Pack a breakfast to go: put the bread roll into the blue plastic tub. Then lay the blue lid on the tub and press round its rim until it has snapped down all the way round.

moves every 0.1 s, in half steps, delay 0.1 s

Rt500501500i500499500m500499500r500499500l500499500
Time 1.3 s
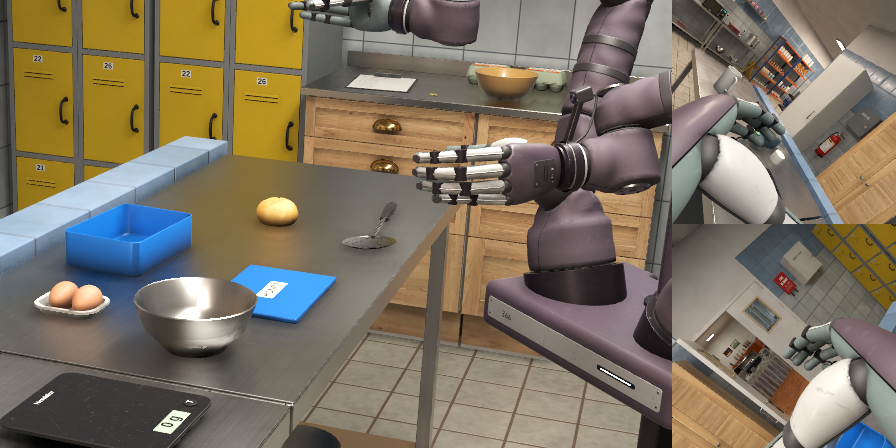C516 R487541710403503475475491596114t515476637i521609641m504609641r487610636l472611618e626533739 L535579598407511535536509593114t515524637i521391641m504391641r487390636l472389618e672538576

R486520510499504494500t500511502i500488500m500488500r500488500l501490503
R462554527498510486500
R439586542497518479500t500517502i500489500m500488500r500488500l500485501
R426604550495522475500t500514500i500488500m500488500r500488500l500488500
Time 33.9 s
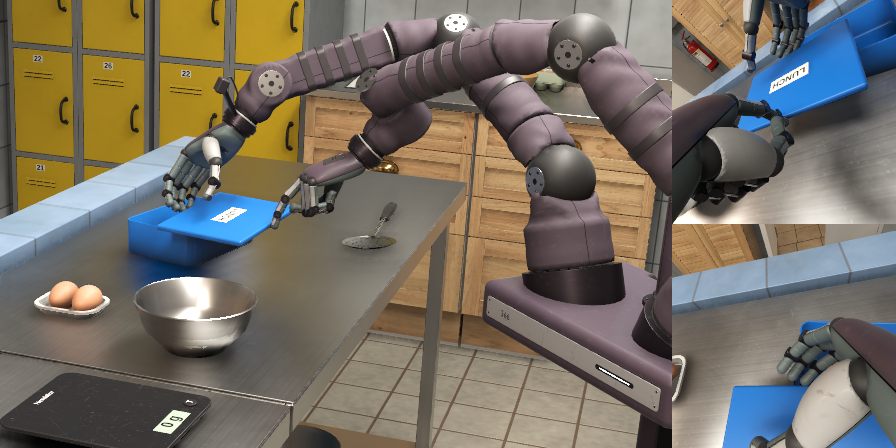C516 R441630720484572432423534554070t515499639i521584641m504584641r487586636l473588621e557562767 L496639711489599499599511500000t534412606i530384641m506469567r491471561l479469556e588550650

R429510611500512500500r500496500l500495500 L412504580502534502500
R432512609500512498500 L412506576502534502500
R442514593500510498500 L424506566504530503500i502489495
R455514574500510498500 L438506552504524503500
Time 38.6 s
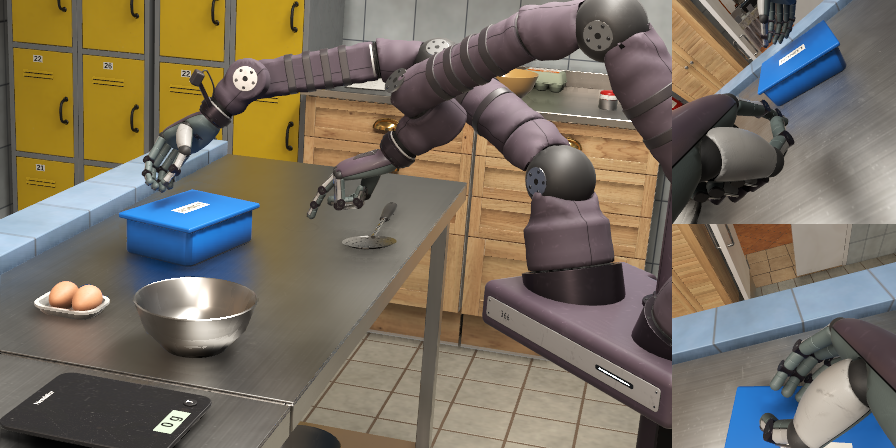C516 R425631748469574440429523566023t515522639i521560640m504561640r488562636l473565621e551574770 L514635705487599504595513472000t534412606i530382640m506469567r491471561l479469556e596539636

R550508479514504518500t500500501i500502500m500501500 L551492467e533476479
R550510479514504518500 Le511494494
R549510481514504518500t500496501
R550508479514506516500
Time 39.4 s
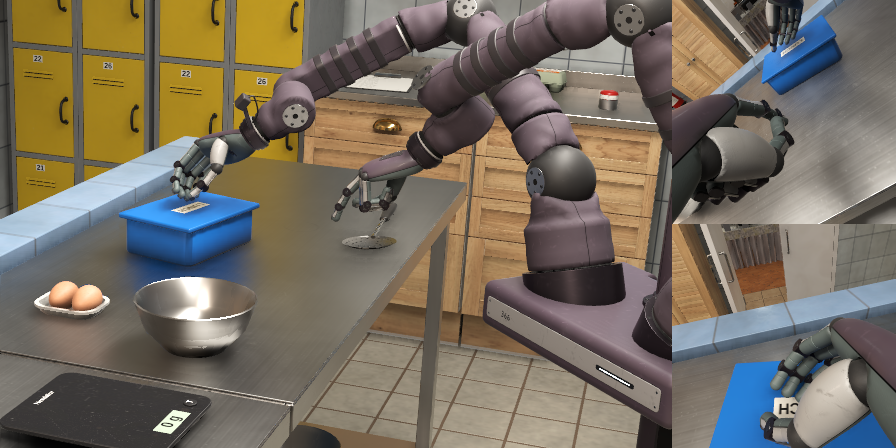C516 R438634743453574453430501571024t515522640i521561640m504561640r488562636l473565621e562551760 L522634700488599504595512472000t534412606i530382640m506469567r491471561l479469556e604533631

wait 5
R502498498
hold
hold
hold
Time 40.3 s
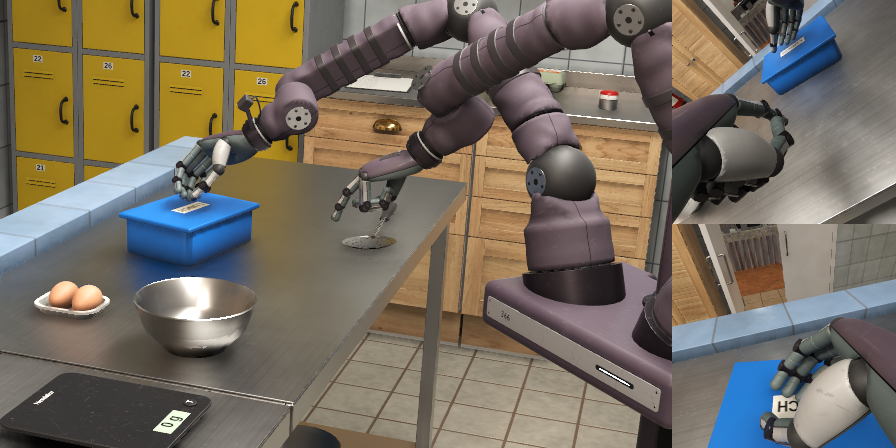C516 R438634743452574453430500572024t515522640i521561640m504561640r488562636l473565621e562549758 L522634700488599503595512472000t534412606i530382640m506469567r491471561l479469556e604533631

R501508496
R499516494
R497522492
R497522493
R497522493
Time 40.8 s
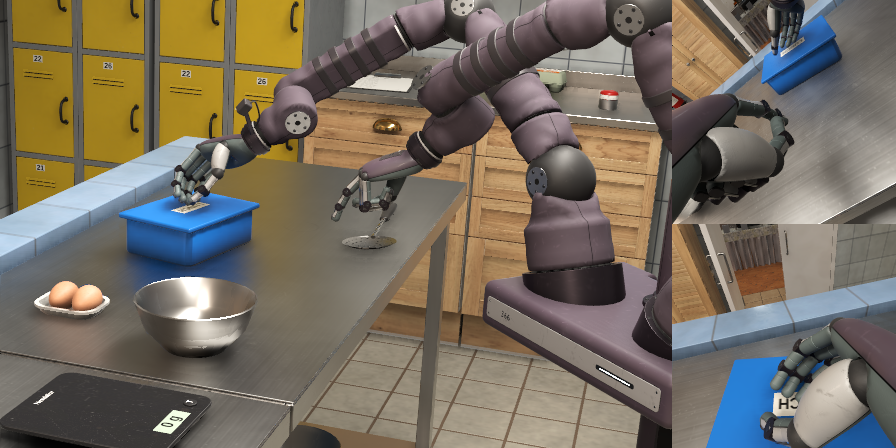C516 R438636742452574453430500572024t515522640i521561640m504561640r488562636l473565621e561549757 L522634700488599503595512472000t534412606i530382640m506469567r491471561l479469556e604533631

R499522494
R499528492
R499532492r499502502
R499532492r499503503
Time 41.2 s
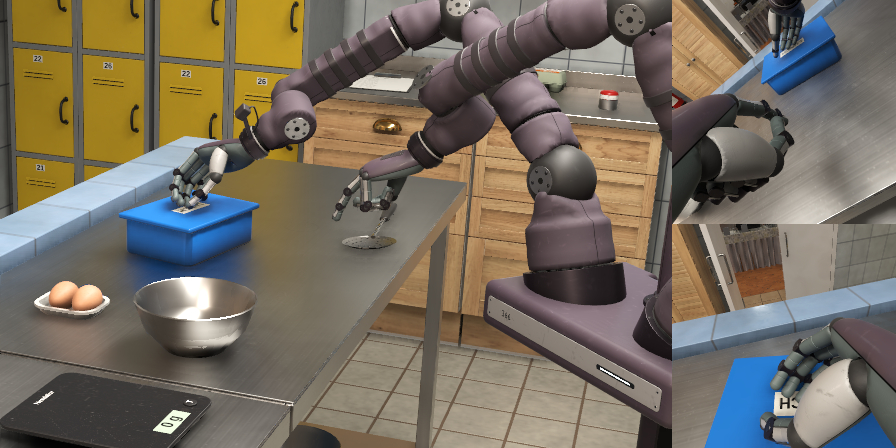C516 R437637742451574454430499572024t515522640i521561640m504561640r488560634l473564620e558549754 L523634700488599503595512472000t534412606i530382640m506469567r491471561l479469556e604533631

Rr498504504
Rr498505504
R501528490r498506505
Rr498507505l499503501
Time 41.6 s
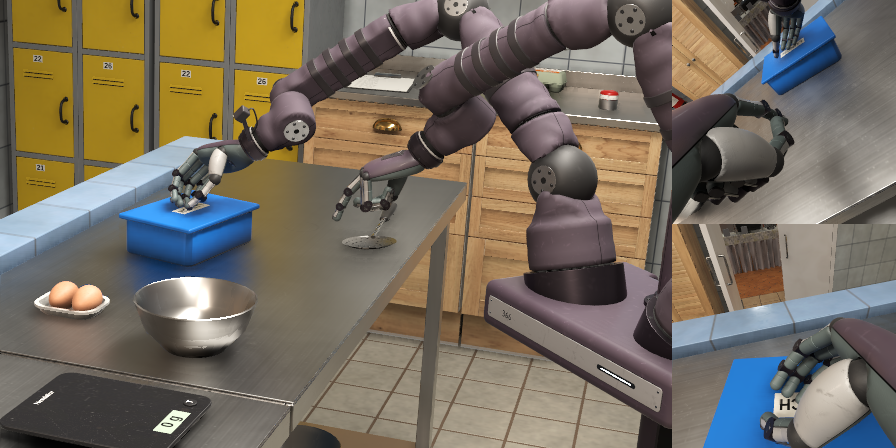C516 R436638742451575455430498572024t515522639i521561640m504561640r488558633l473563620e557548752 L523634700488599503595512472000t534412606i530382640m506469567r491471561l479469556e604533631

Rr498508506
Rl498504501
R503522490r497509506
R505514493r497510507
R507508495r497511507l499504501
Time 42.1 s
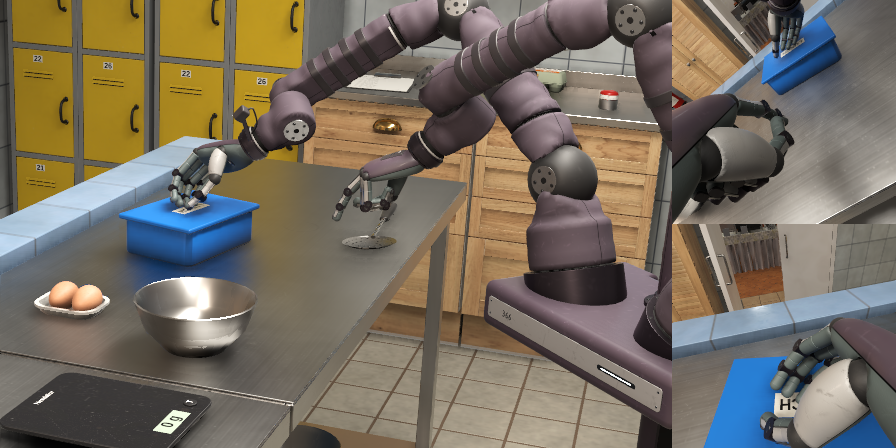C516 R437638742451575456431498572024t515522639i521561640m504561640r488559633l472564620e557548752 L523634700488599503595512472000t534412606i530382640m506469567r491471561l479469556e604533631

R508500497r498511507
R510486501r498511506l500501500
R505474507r498511505l501498500
R481472521
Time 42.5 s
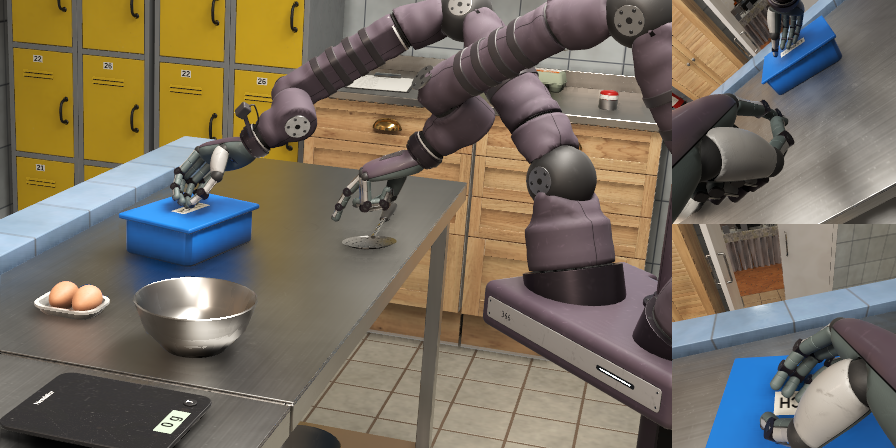C516 R438636742452575454430499572024t515522639i521561640m504561640r487565639l471567621e559549755 L522634700488599503595512472000t534412606i530382640m506469567r491471561l479469556e604533631

R453476534
R429488544r502494497l500499499
R421504545r502492496
R435532529r502492496
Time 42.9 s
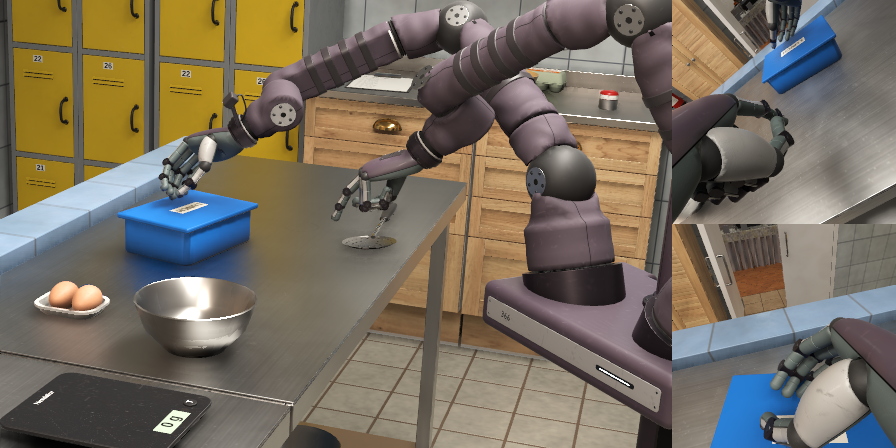C516 R430634747453575453430500572024t515522639i521561640m504561640r486568639l472565621e559556763 L522634700488599504595512472000t534412606i530382640m506469567r491471561l479469556e604533631

R456552508
hold
R497514495
R508492501r499504503l500501501
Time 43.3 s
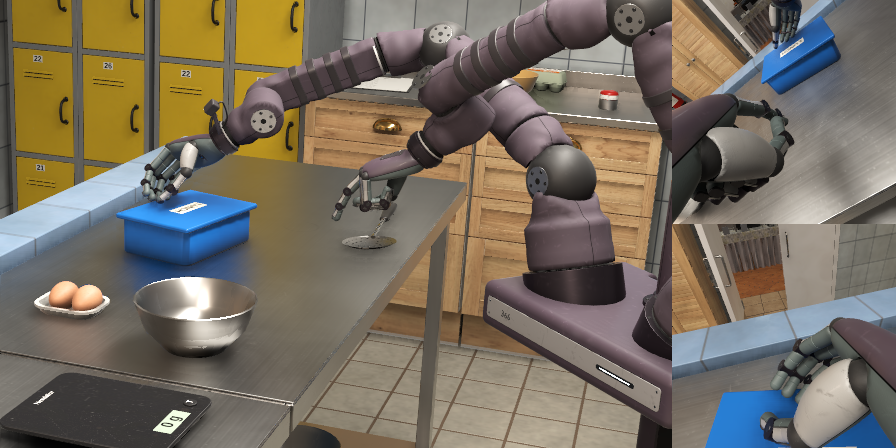C516 R422638750452574454430499572024t515522639i521561640m504561640r489559634l473564620e553566766 L523634700488599504595512472000t534412606i530382640m506469567r491471561l479469556e604533631

R508474499 L500500500
R492468469r498505503l500501501
R470468427
R449480388r500500499
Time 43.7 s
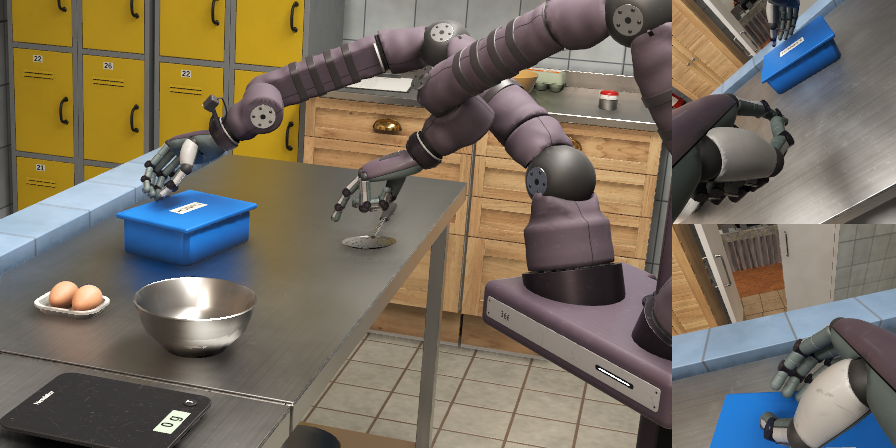C516 R422635748452575453430500572024t515522639i521561640m504561640r487563637l472565621e553565766 L522634700488599503595512472000t534412606i530382640m506469567r491471561l479469556e604533631

R441498376e427490421
R449528402e429504431
R465550436r500499500e443516449
R484540469e466516473
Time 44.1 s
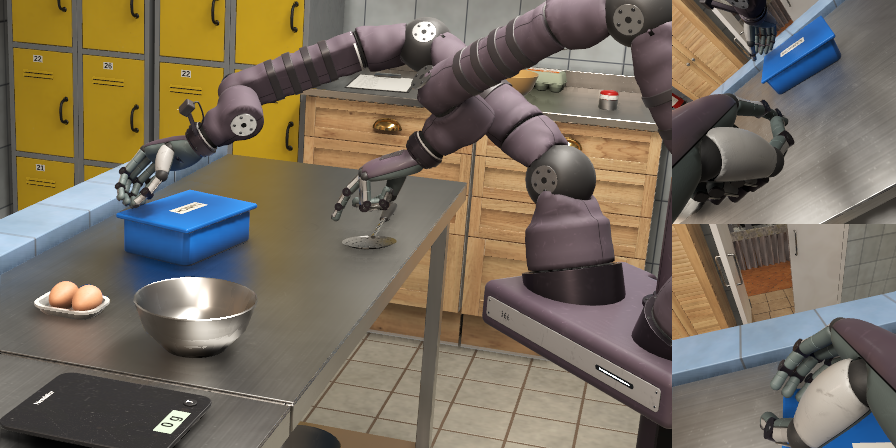C516 R413636731453574453430501572024t515522639i521561640m504561640r487563636l472565621e543563755 L522634700488599504595512472000t534412606i530382640m506469567r491471561l479469556e604533631

R497514490e487506490
R508492499r500503502
R516474500r499503503
R540468490
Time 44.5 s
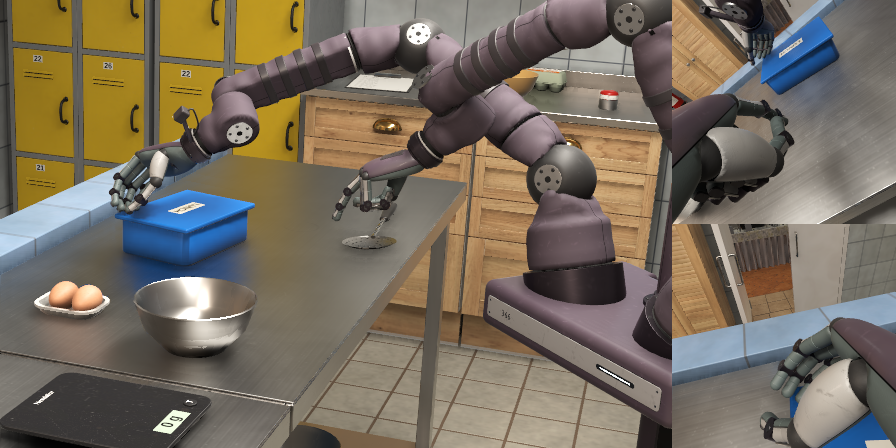C516 R412637730452575454430499572024t515522639i521561640m504561640r488561635l473565621e540564752 L523634700488599503595512472000t534412606i530382640m506469567r491471561l479469556e604533631

R563468473
R581480457r500499499
R582500449 L504498499
R555532457
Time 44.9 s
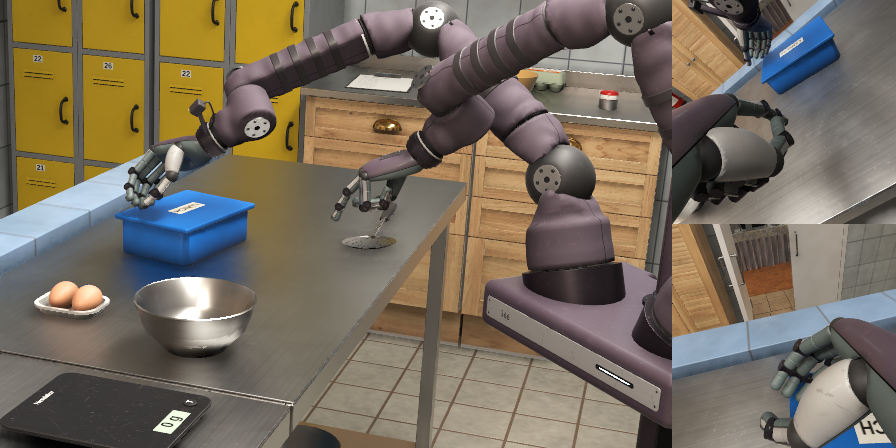C516 R421634725452574453430500572024t515522639i521561640m504561640r487562636l472565621e545555750 L523634700488599503595512472000t534412606i530382640m506469567r491471561l479469556e604533631

R525554467
R507542483
R505514493
R510492499
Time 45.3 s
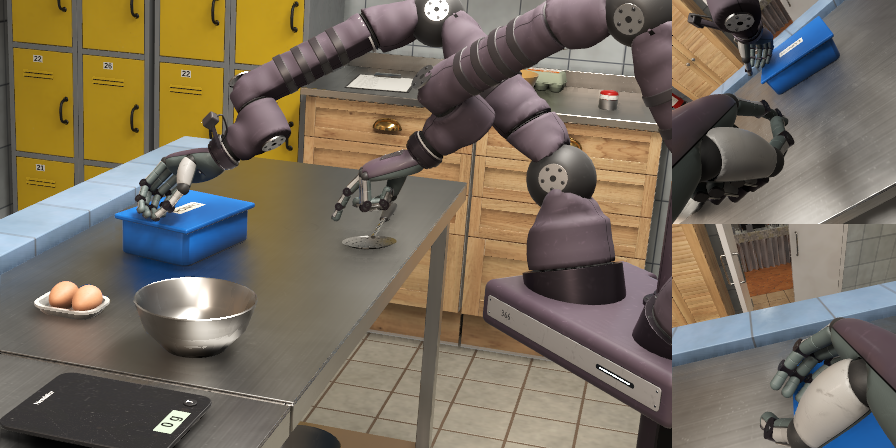C516 R425638721451574454430499572024t515522639i521561640m504561640r488561634l473565621e546550743 L523634700488599504595512472000t534412606i530382640m506469567r491471561l479469556e604533631

R518474503r499501502l500499500
R542468492r499500502 L502498500
R566468477r500500501
R584482464
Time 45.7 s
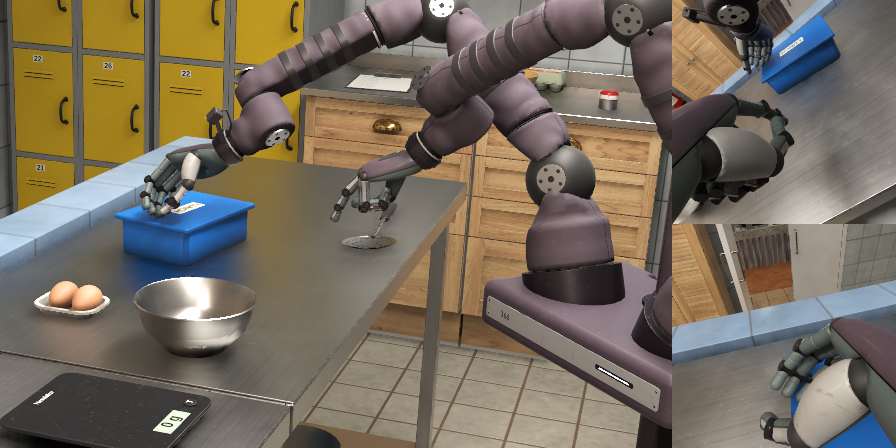C516 R428635721452575454430500572024t515522639i521561640m504561640r487563636l473565621e548548743 L522634700488599503595512472000t534412606i530382640m506469567r491471561l479469556e604533631

R585502458r500500499 L504498499
R556532462
R524554471500500500500
R505542482
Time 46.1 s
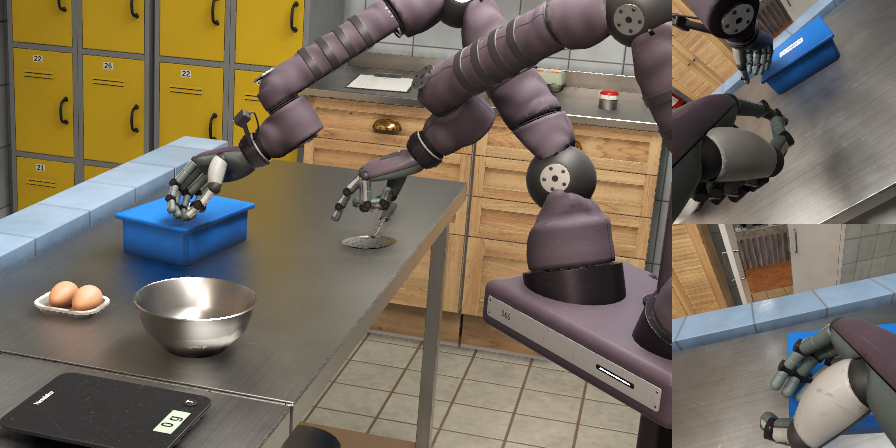C516 R440636714452574453430500572024t515522639i521561640m504561640r487562636l473564621e555541738 L523634700488599504595512472000t534412606i530382640m506469567r491471561l479469556e604533631

R503514492r500500501
R510492497l499501500
R514474502r499502503l499501500
R512472504 L502498498
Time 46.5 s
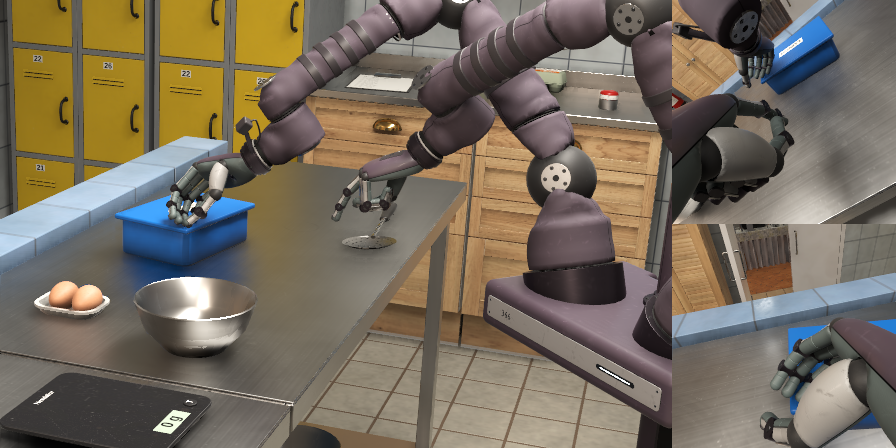C516 R440637714452575454430499572024t515522639i521561640m504561640r488562635l472564621e554541738 L522634700488599503595512472000t534412606i530382640m506469567r491471561l479469556e604533631

R508474503r499500501
hold
Rr500499499
hold
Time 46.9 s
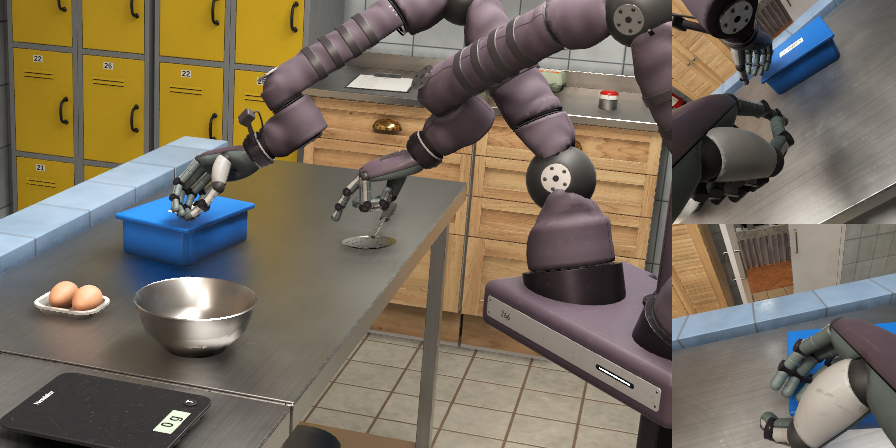C516 R441634714452575453430500572024t515522639i521561640m504561640r487563637l472565621e556539737 L522634700488599504595512472000t534412606i530382640m506469567r491471561l479469556e604533631

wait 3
R504498501
hold
R504498501
hold
hold
R527494540
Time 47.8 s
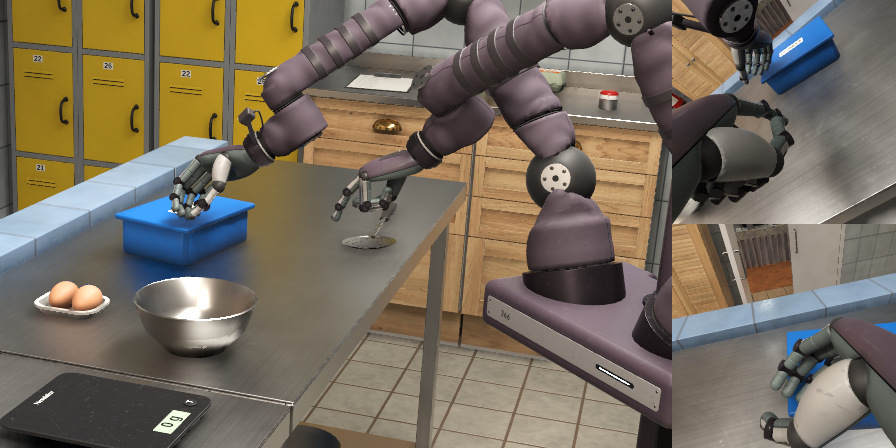C516 R441634715452574453430500572024t515522639i521561640m504561640r487562636l472565621e557539737 L522634700488599504595512472000t534412606i530382640m506469567r491471561l479469556e604533631

R551490580
R569494611
R573502613
R549532578
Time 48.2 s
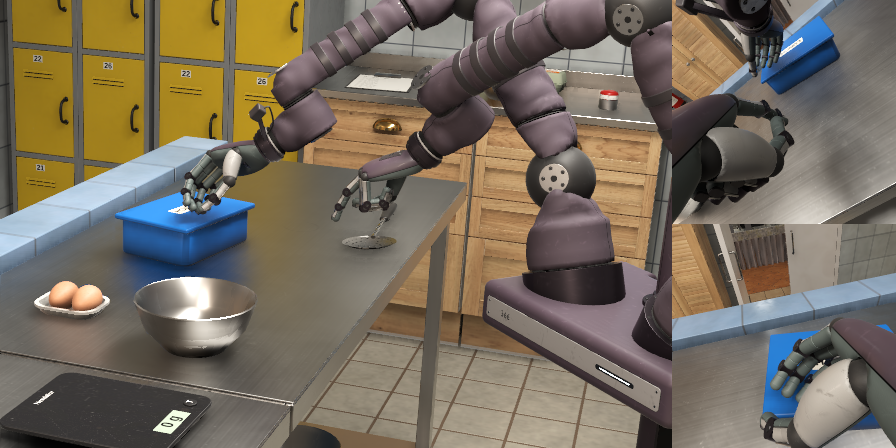C516 R446633724452574453430500572024t515522639i521561640m504561640r487562636l472565621e562537738 L522634700488599504595512472000t534412606i530382640m506469567r491471561l479469556e604533631

R523554536e492524539
hold
R502514500
R508494501r499504503
